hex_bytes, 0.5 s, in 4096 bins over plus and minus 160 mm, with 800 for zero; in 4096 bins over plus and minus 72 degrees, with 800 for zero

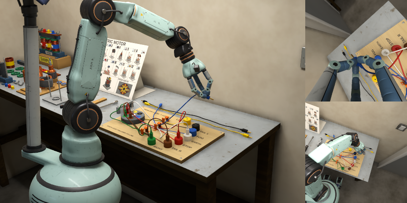R 187 582 1468, 42 87 -24, -82 48 30, 4, tips 0 -5 144, 12 4 146, -11 5 146. Base. Camera 782, -2 38 92, 100 5 0

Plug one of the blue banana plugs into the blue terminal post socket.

8EBAF5A8D23A76F7C4FFF800800800800800800800800800800800800
